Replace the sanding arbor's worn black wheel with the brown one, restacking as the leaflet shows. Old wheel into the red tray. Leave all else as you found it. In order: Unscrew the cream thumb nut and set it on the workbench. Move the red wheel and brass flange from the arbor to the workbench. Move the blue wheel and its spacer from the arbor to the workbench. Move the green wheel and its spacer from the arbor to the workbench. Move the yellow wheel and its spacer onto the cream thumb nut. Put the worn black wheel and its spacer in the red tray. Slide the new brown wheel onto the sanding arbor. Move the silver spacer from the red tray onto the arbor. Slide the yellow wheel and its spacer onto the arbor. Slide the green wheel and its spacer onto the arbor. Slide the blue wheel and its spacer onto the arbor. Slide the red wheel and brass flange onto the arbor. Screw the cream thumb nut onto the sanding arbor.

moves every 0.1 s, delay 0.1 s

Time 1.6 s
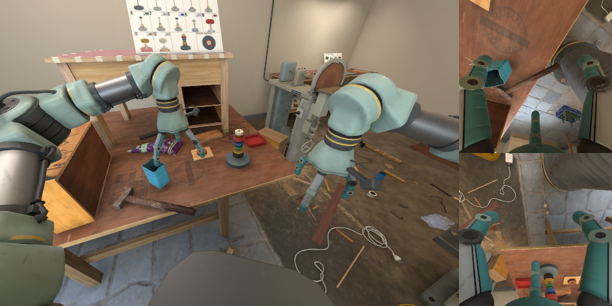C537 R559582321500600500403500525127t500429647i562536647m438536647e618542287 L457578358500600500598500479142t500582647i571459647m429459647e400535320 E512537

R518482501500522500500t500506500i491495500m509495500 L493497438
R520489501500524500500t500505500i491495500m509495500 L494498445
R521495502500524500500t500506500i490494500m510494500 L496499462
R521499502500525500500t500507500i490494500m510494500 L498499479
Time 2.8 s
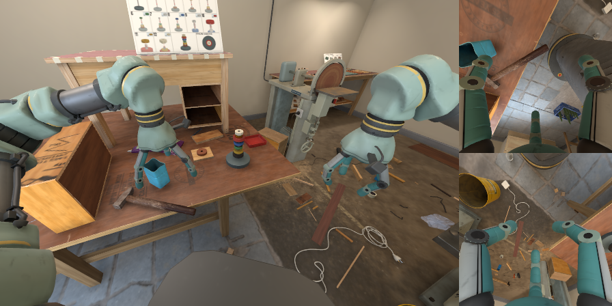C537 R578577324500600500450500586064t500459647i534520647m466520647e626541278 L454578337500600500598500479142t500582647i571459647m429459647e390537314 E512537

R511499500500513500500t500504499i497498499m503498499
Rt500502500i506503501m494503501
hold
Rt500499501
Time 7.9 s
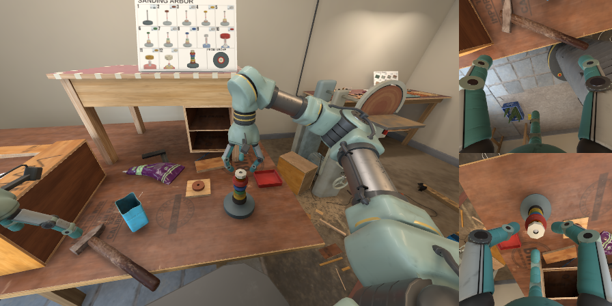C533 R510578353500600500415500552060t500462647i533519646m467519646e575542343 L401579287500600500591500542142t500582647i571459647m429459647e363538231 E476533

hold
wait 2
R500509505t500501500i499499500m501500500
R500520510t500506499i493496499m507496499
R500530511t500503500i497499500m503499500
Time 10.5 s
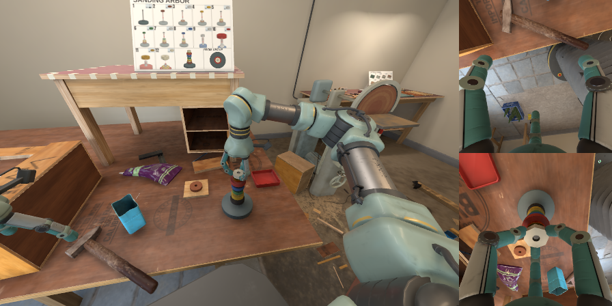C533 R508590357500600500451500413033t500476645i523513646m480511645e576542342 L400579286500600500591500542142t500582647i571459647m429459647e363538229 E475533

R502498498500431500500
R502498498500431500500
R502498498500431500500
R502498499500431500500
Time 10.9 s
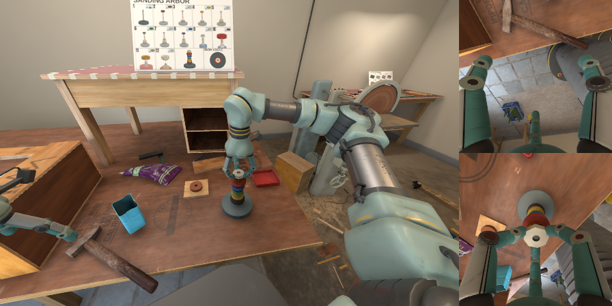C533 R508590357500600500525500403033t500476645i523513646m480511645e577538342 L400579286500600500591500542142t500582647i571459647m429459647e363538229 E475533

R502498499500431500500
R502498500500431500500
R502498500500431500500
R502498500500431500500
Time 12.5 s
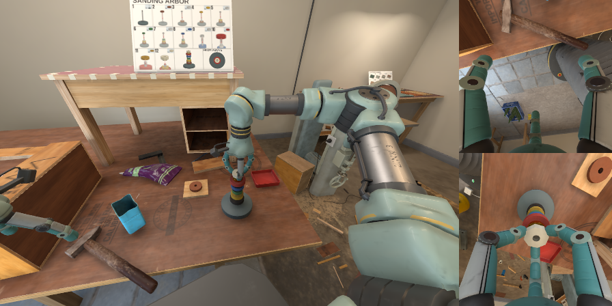C533 R509590357500600500492500600035t500475646i523514646m479511646e577528338 L400579286500600500591500542142t500582647i571459647m429459647e363538230 E475533

Rt500497500i503501500m498502500
R499498499t500496500i504501500m498503500
R500498499500500500500t500493500i505503500m493505500
Rt500493500i505503500m492506500
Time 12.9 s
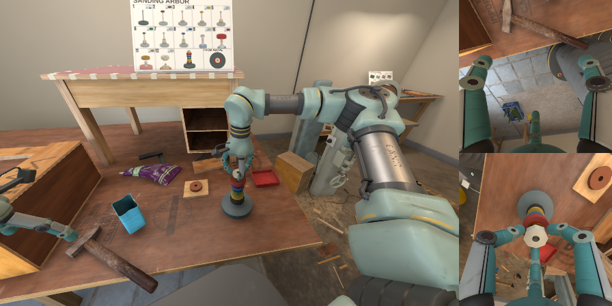C533 R508589357500600500488500599043t500471646i527515646m475514646e577528338 L400579286500600500591500542142t500582647i571459647m429459647e363538230 E475533

Rm494504500
R501499499500505500500m498501500
R501499499500525500500
R500499499500547500500
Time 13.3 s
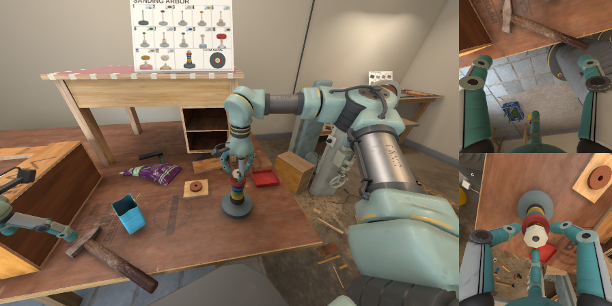C533 R509589357500600500490500599055t500465646i531518646m469518646e577528338 L400579286500600500591500542142t500582647i571459647m429459647e363538229 E475533

R500499499500565500500
R500499499500572500500
R501499499500574500500
R501499499500574500500
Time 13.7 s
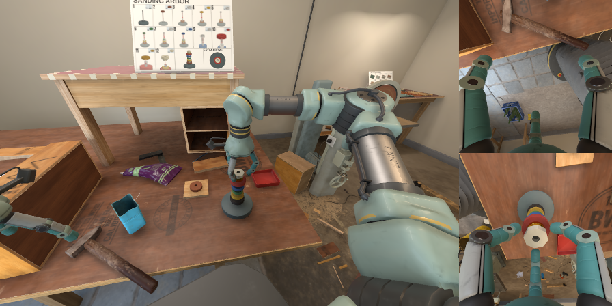C533 R508589357500600500555500584055t500465646i531518646m469518646e577529339 L400579286500600500591500542142t500582647i571459647m429459647e363538229 E475533

R501499499500574500500
R501499499500574500500
R500499499500574500500
R501499499500574500500
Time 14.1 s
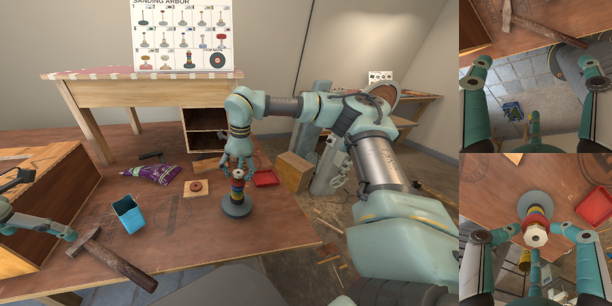C533 R508589357500600500599500517055t500465646i531518646m469518646e577532340 L400579286500600500591500542142t500582647i571459647m429459647e363538229 E475533

R500499499500574500500
R501499499500575500500
R500499499501574500500
R501499499500574500500
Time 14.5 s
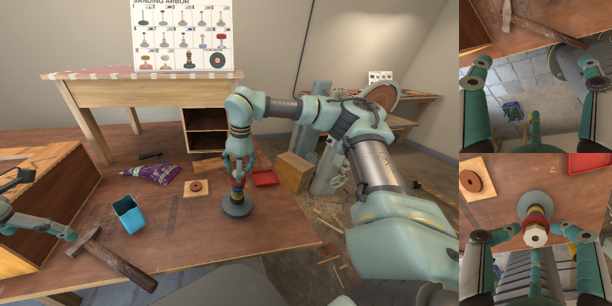C533 R508589357500600500579500439055t500465646i531518646m469518646e577535341 L400579286500600500591500542142t500582647i571459647m429459647e363538229 E475533

R500499499500574500500
R501498499500575500500
R500499499500575500500
R501499499500574500500
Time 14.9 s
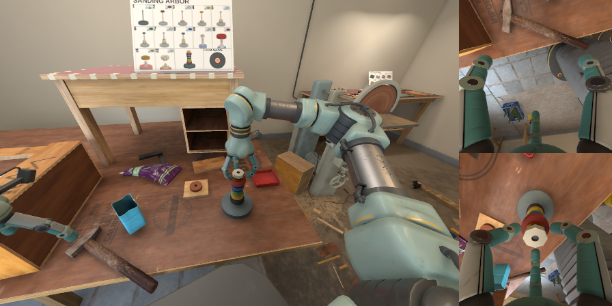C533 R508589357500600500508500400055t500465646i531518646m469518646e577538341 L400579286500600500591500542142t500582647i571459647m429459647e363538229 E475533

R501499499500574500500
R501498499500574500500
R500499499500574500500
R500499499500574500500
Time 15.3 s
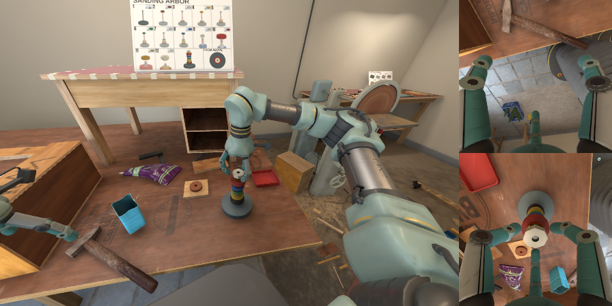C533 R509589357500600500432500426055t500465646i531518646m469518646e577542342 L400579286500600500591500542142t500582647i571459647m429459647e363538229 E475533

R500499499500574500500
R500499499500574500500
R500499499500574500500
R501499499500569500500t500504500i496498500m504498500
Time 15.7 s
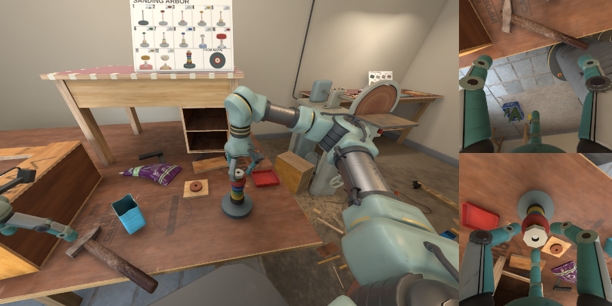C533 R508589357500600500400500500055t500465646i531518646m469518646e576546343 L400579286500600500591500542142t500582647i571459647m429459647e363538229 E475533

R501500499500549500500t500511500i490495500m510494500
R501500499500527501500i490495500
Rt500501500i498499500m502499500
R501500499500497500500t500503499i494497498m506497498
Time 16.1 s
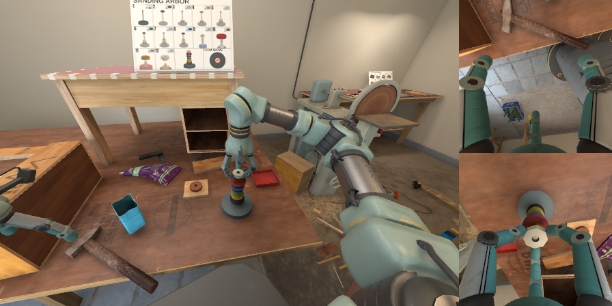C533 R508589357500600500414500550038t500474646i523514646m476514647e575550344 L400579286500600500591500542142t500582647i571459647m429459647e363538229 E475533

R501499499500475500500t500508497i490494495m511493495
R500499499500453500500t500510497i487492495m513492495
R500499499500435500500
R501498499500428500500t500507497i491493496m510495496
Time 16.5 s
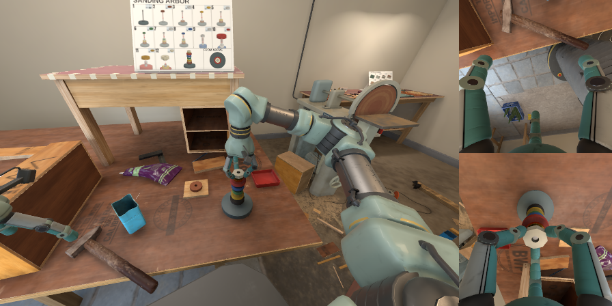C533 R508590357500600500403500524035t500475646i521513646m477513646e575549344 L400579286500600500591500542142t500582647i571459647m429459647e363538229 E475533

R501498499500426500500t500505498i494495497m508497497
R501498499500426500500t500506498i493494497m509497497
R501498499501426500500t500505498i494495497
R501498499501426500500
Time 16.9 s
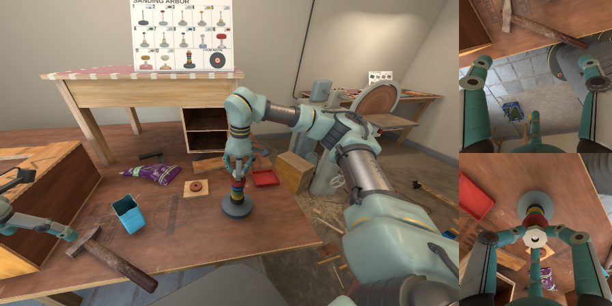C533 R508590357500600500416500445035t500474646i522513646m477513646e576544343 L400579286500600500591500542142t500582647i571459647m429459647e363538229 E475533

R501498499500426500500m508497497
R501499499500426500500t500506498i493494497m509496497
R500499499500426500500t500507497i492493496m510496496
R500498499500425500500t500508497i490492495m512495495
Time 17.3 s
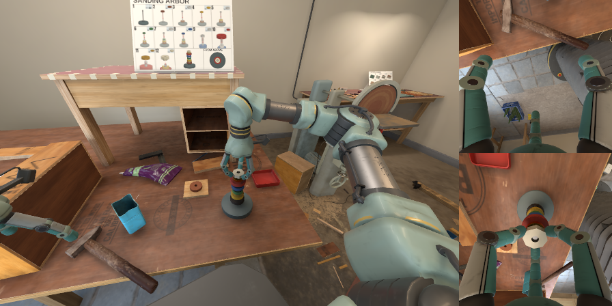C533 R509590357500600500483500401035t500474646i522513646m477513646e577540342 L400579286500600500591500542142t500582647i571459647m429459647e363538229 E475533

R501498499500425500500t500509497i489492495
R501498499500425500500
R500498499500426500500
R500498499500426500500
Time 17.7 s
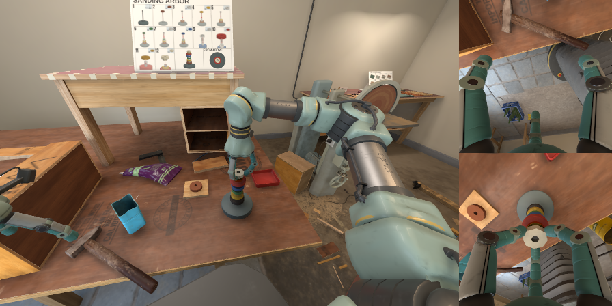C533 R509589357500600500561500421035t500475645i522513645m478513645e577536341 L400579286500600500591500542142t500582647i571459647m429459647e363538229 E475533

R500498499500426500500
R500498499500425500500
R500498499500425501500
R500498499500425500500
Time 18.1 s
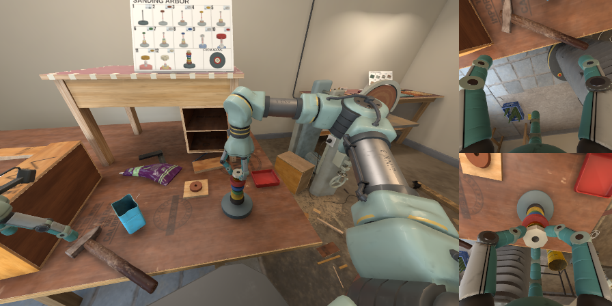C533 R508589357500600500600500492035t500475645i522513646m478513645e577533340 L400579286500600500591500542142t500582647i571459647m429459647e363538229 E475533

R500498499500426500500
R501498499500426500500
R501498499500426500500
R501498499500426500500
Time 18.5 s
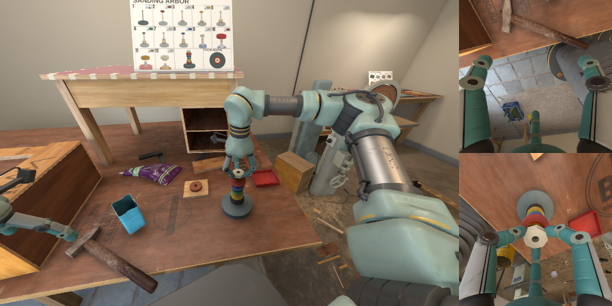C533 R508589357500600500574500568035t500475646i522513646m478513645e577530339 L400579286500600500591500542142t500582647i571459647m429459647e363538229 E475533

R500498498500426500500
R500498498500431500500t500505499i494495498m506497498
R500498499500450500500t500501499i498499499m502499499
R501497499t500499500i501500500m499500500
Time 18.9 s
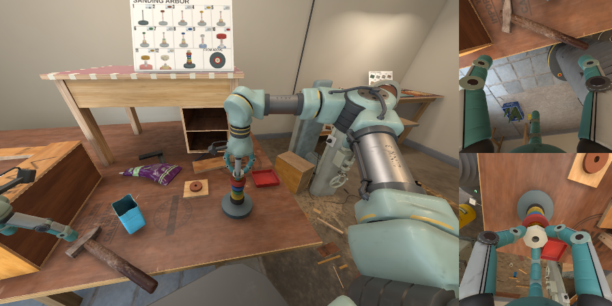C533 R508589357500600500503500600036t500475646i522513646m477514646e576528338 L400579286500600500591500542142t500582647i571459647m429459647e363538229 E475533

Rt500498500i502501500m499501500
Rt500497500i503501500m498502500
Rt500495500i504501500m497502500
Rt500493500i506503500m494503500
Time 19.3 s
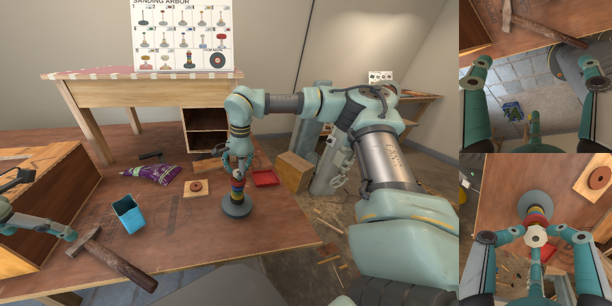C533 R509589357500600500487500599041t500472646i525515646m475515646e576527338 L400579286500600500591500542142t500582647i571459647m429459647e363538229 E475533

R500499499
Rt500496501i504502501m496502501
R500499499500514500500
R500499499500536500500
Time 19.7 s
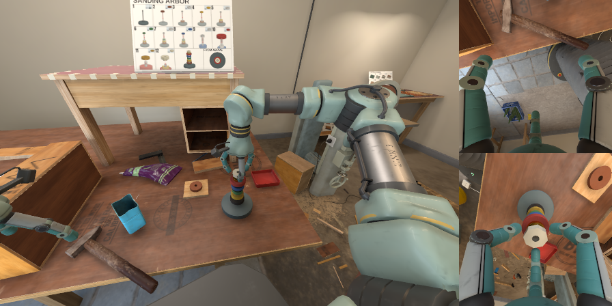C533 R508589357500600500488500599054t500465646i530518647m470518646e576527338 L400579286500600500591500543142t500582647i571459647m429459647e363538229 E475533

R501499499500557500500
R501499499500569501500
R501499499500573500500
R501499499500574500500
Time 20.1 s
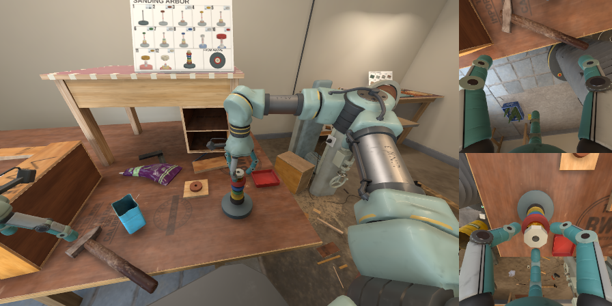C533 R508589357500600500545500589055t500464647i531518647m469518647e577529339 L400579286500600500591500542142t500582647i571459647m429459647e363538229 E475533

R501499499500575500500
R501499499500575500500
R501499499500574500500
R500498499500574500500
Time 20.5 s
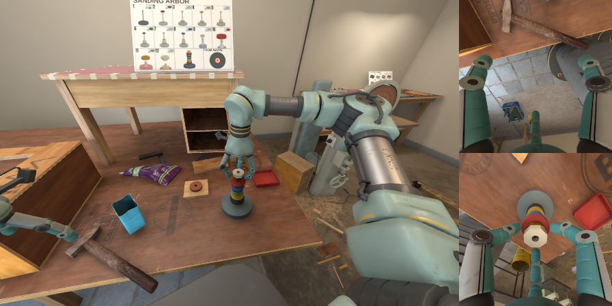C533 R509589357500600500596500526055t500464647i531518647m469518647e577532340 L400579286500600500591500542142t500582647i571459647m429459647e363538229 E475533

R500499499500574500500
R500499499500574500500
R500499499500574500500
R501499499500574500500
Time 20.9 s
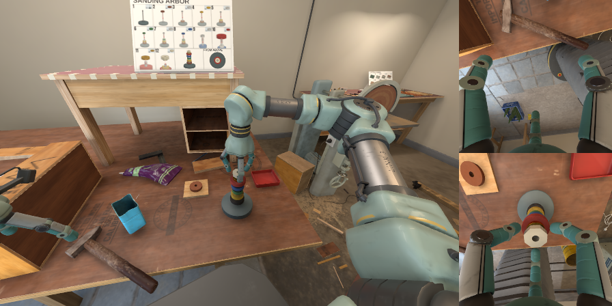C533 R508589357500600500585500447055t500464647i531518647m469518647e577534340 L400579286500600500591500542142t500582647i571459647m429459647e363538229 E475533

R501499499500574500500
R501499499500575500500
R500499499500575500500
R500499499500575500500
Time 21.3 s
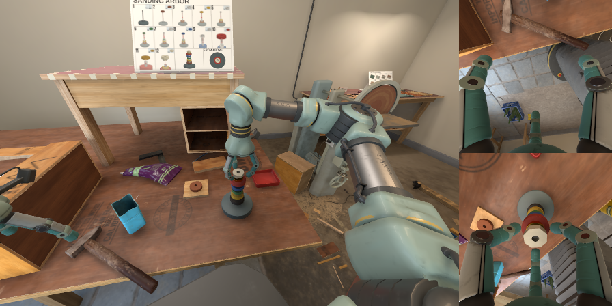C533 R509589357500600500519500402055t500464647i531518647m469518647e577538341 L400579286500600500591500542142t500582647i571459647m429459647e363538229 E475533

R500499499500574500500
R501499499500574500500
R501499499500574500500
R501499499500574500500
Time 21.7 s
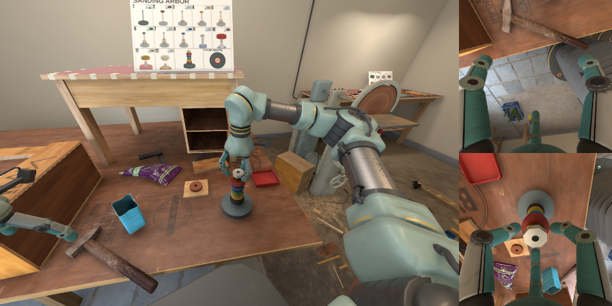C533 R508589357500600500440500420055t500464647i531518647m469518647e577542342 L400579286500600500591500542142t500582647i571459647m429459647e363538229 E475533

R500499499500574500500
R500498499500574500500
R500499499500574500500
R501499499500574500500t500501500i499499500m501499500
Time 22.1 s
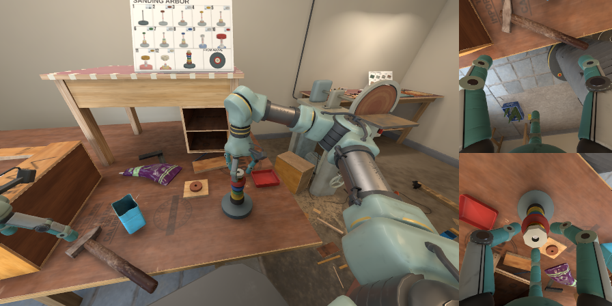C533 R508589357500600500401500490055t500464647i531518647m469518647e576546343 L400579286500600500591500542142t500582647i571459647m429459647e363538229 E475533

R501500499500560500500t500510500i491495500m508495500
R500500499500538500500
R500500499t500504499i494497498m506497498
Rt500503500i497498500m503498500
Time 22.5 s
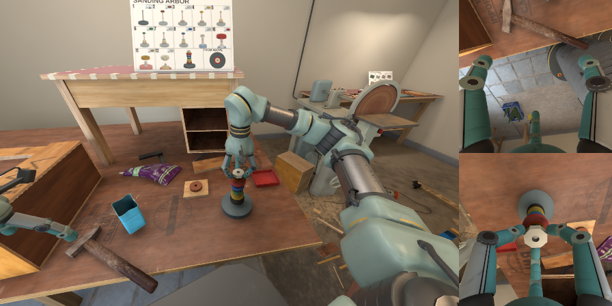C533 R508589357500600500413500550040t500473647i524514647m476514647e575549344 L400579286500600500591500542142t500582647i571459647m429459647e363538229 E475533

R501499499500486500500t500503499i496498499m503498499
R501499499500463500500t500506498i492496497m507496498
R501499499500442500500t500508497i489494495m510494496
R501499500500431501500i490493496m510495496
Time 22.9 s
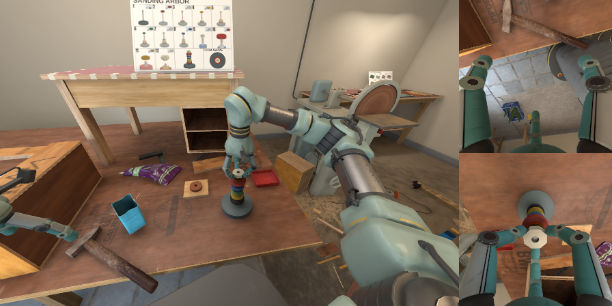C533 R508589357500600500405500532036t500474646i522513646m477513646e575549344 L400579286500600500591500542142t500582647i571459647m429459647e363538229 E475533

R501498500500427501500
R500498500500426500500m511496496
R500498500501426500500t500508497
R500498499501426500500i490493496m511495496
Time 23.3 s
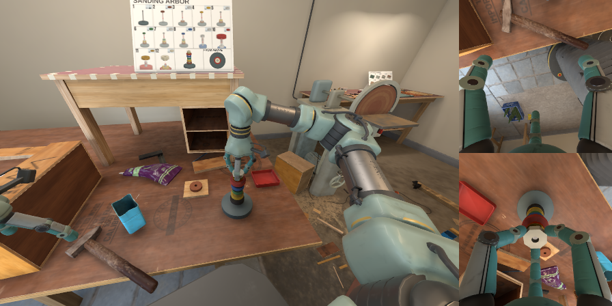C533 R508589357500600500411500454035t500474646i522513646m478513646e576545343 L400579286500600500591500542142t500582647i571459647m429459647e363538230 E475533

R500498499500426500500t500509497i488493495
R500498499500425500500t500510497i487493494m512493495
R500498499500425500500i486492494m513493495
R500498499500425500500t500510496
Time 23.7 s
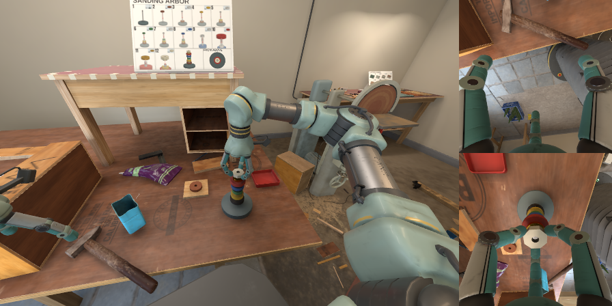C533 R508589357500600500473500404035t500475646i522512646m478513646e576540342 L400579286500600500591500542142t500582647i571459647m429459647e363538229 E475533

R500498499501426500500
R500498499500426500500
R500498499500426500500
R500498499500425500500
